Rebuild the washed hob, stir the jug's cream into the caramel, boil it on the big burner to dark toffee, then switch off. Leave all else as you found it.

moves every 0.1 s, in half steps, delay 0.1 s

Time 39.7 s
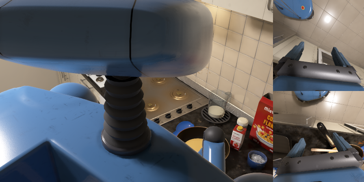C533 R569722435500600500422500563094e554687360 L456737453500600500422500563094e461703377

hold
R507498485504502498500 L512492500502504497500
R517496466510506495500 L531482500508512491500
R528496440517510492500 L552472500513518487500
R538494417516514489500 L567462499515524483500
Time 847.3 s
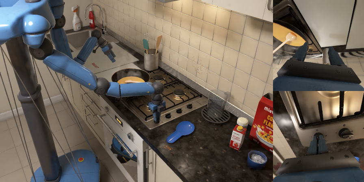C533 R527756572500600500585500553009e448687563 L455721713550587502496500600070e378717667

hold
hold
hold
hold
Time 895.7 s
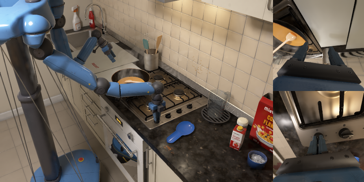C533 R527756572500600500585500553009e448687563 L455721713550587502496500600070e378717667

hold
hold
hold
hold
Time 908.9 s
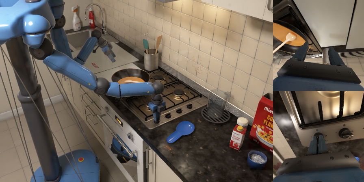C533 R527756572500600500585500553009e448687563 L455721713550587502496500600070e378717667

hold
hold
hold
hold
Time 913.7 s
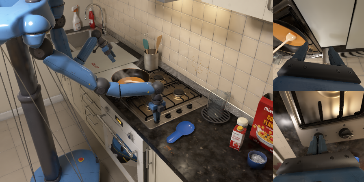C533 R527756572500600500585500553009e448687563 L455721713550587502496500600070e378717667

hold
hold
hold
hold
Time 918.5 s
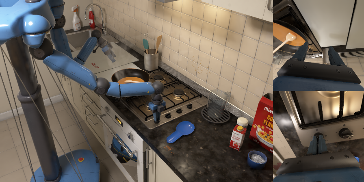C533 R527756572500600500585500553009e448687563 L455721713550587502496500600070e378717667

hold
hold
hold
hold
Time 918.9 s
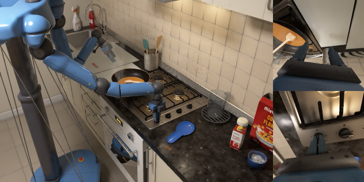C533 R527756572500600500585500553009e448687563 L455721713550587502496500600070e378717667

hold
hold
hold
hold
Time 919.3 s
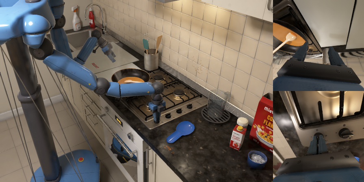C533 R527756572500600500585500553009e448687563 L455721713550587502496500600070e378717667

hold
hold
hold
hold
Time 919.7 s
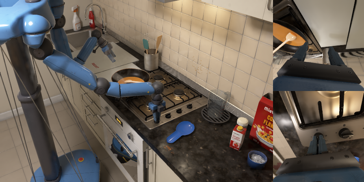C533 R527756572500600500585500553009e448687563 L455721713550587502496500600070e378717667

hold
hold
hold
hold
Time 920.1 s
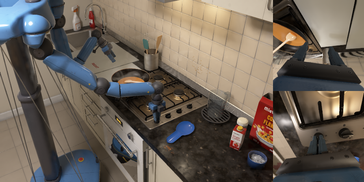C533 R527756572500600500585500553009e448687563 L455721713550587502496500600070e378717667

hold
hold
hold
R502496501500512500500
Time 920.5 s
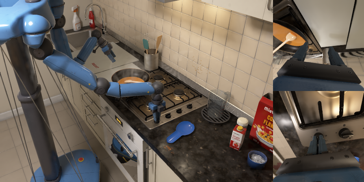C533 R527756572500600500585500553009e448687563 L455721713550587502496500600070e378717667

R502496501500526500500
R502496501500548500500
R502496501500568500500
R502496501500582500500
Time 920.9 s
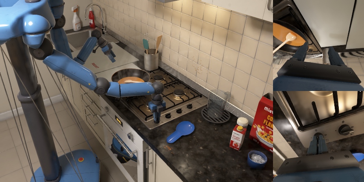C533 R527756572500600500593500536009e449687563 L455721713550587502496500600070e378717667

R502496501500590500500
R500496500500592500500
R500496500500592500500
R499496502500586500500
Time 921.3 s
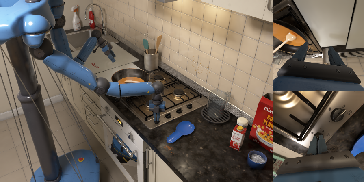C533 R527756572500600500596500473009e449687563 L455721713550587502496500600070e378717667

R499496502500576500500
R499496502500560500500
R499496502500546500500
R499496502500534500500
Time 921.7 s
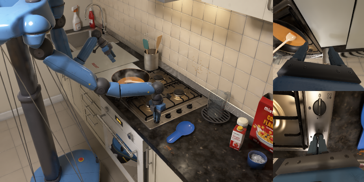C533 R527756572500600500567500426009e448687563 L455721713550587502496500600070e378717667

R499496502500522500500
R499496502500512500500
hold
hold
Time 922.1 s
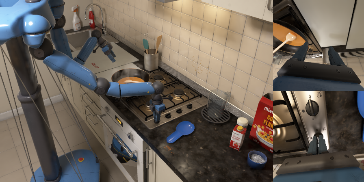C533 R527756572500600500553500415009e449687563 L455721713550587502496500600070e378717667

R499496502500504500525
hold
hold
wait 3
R498496499
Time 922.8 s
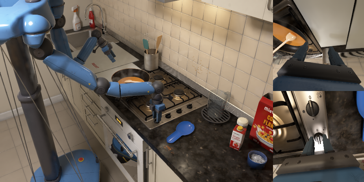C533 R527756573500600500552500415034e449687563 L455721713550586502496500600070e378717667

R499478497500500500500
R499458497500500500536
R493434496501500498500
R484420492499500497500
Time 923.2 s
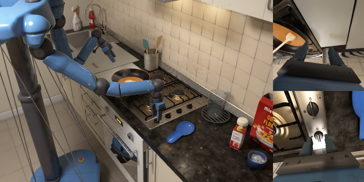C533 R527751572500600500552500415048e448688563 L455721713550587502496500600070e378717667

R474420486500500496500
R468430480501500494500
R471448482500500496500
R481466488
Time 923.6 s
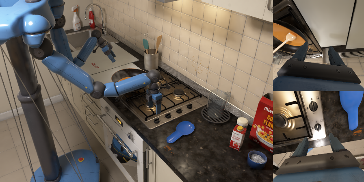C533 R522734569504600501552498414070e442693561 L455721713550587502496500600070e378717667

R492484495500500500500
hold
R500500500
hold
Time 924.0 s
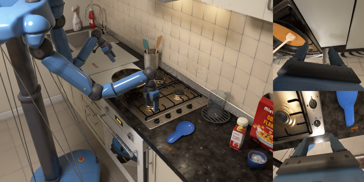C533 R520729568506600501552498414070e441695560 L455721713550586502496500600070e378717667

hold
hold
hold
hold
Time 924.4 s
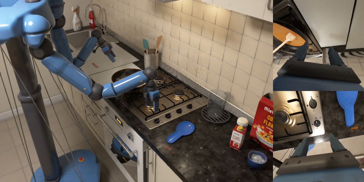C533 R520729568505600501552498414070e441695560 L455721713550586502496500600070e378717667

hold
hold
hold
hold
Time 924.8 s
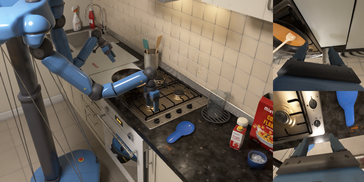C533 R520729568505600501552498414070e441695560 L455721713550587502496500600070e378717667

hold
hold
hold
hold
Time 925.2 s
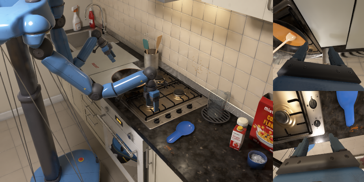C533 R520729568505600501552498414070e441695560 L455721713550587502496500600070e378717667

done
